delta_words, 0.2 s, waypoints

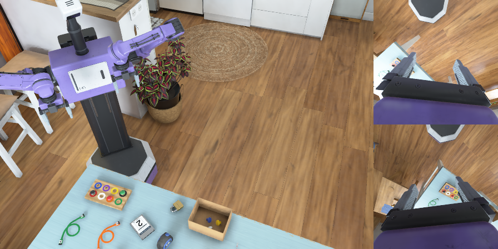R -638 1049 1018, 0 100 0, 92 0 38, 94. L -343 1031 1197, 0 100 0, 92 0 38, 94. Base. Camera 1375, -4 74 67, 100 5 0

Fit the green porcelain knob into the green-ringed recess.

R right 1 tipaway 0 L right 2 away 1 tipaway 0 B500500538
